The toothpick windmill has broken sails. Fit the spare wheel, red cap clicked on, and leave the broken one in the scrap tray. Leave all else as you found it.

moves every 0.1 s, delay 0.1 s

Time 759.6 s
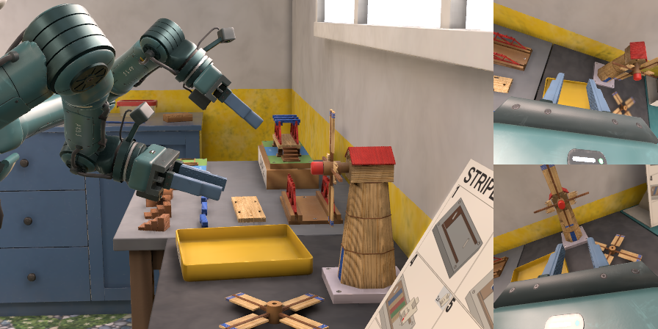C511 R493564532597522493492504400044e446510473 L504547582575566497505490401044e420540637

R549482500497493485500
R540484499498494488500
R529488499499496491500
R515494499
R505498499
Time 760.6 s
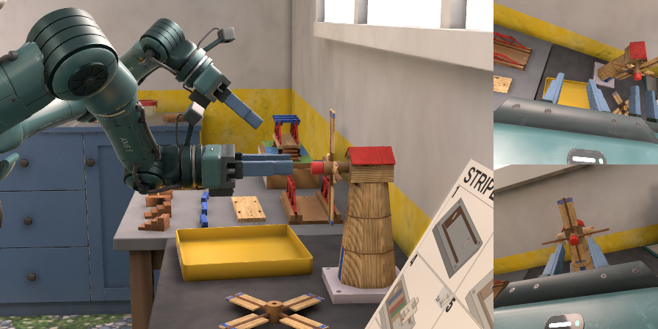C511 R515556533600500502502500400038e447511472 L504547582575566497505490401044e420540637

R517503503
R515501501
R513501500
R508500500
hold
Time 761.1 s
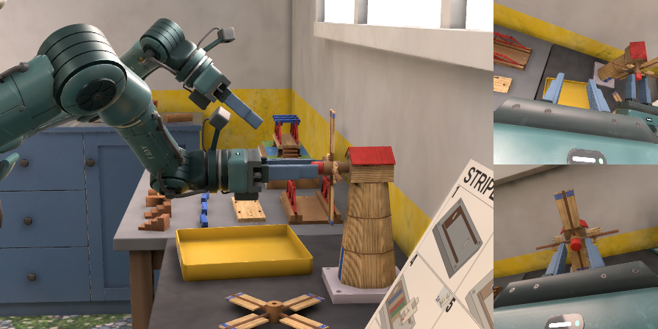C511 R524558534600500501501500400036e449515473 L504547582575566497505490401044e420540637

hold
R500500500500500500464
hold
hold
hold
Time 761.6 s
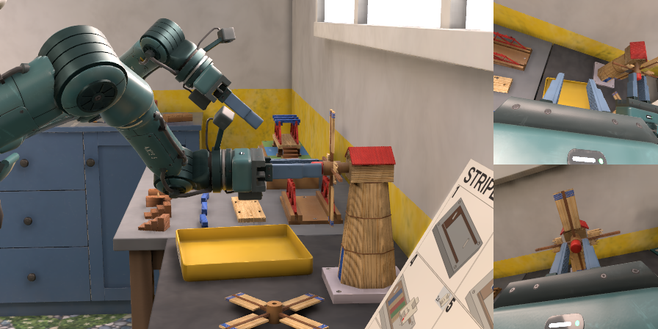C511 R524558534600500502502500400021e449516473 L504547582575566497505490401044e420540637

hold
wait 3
R496500500
R491500500
R485498498
R483495495 L501500499500500500497
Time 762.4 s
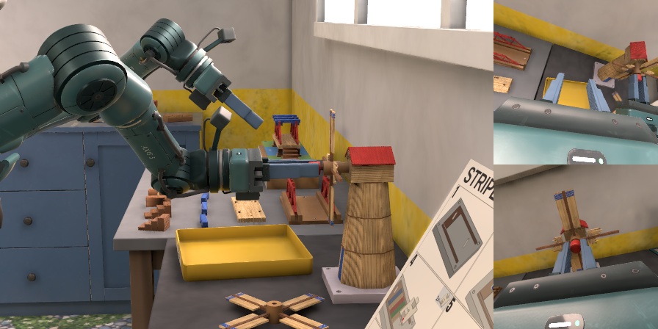C511 R522558534600500502502500400019e449514473 L504547582575566497505490401044e420540637

R481485485501500501500 L504501493501500496500
R481476475502500503500 L507502485503500492500
R486470466503500503500 L509504474505500487500
R492469461503500503500 L509506466505500484500
R497470459502500503500 L507508459504501482500e520503486
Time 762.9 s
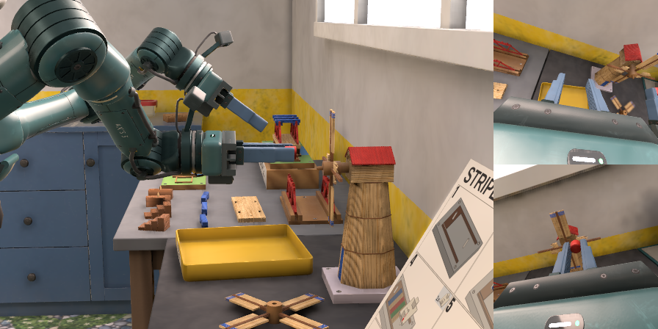C511 R513549525600503502502503400019e445505462 L507548576582558500504494400041e423541635

R499470458502500503500 L504509456503501481500e523505483
R502470458502500502500 L504510455502500481500e528512479
R504471458502500502500 L505511457502500482500e530517475
R505472458502500503500 L506509464501500485500e525509476
R504471458503500503500 L505507471501500488500e518479476
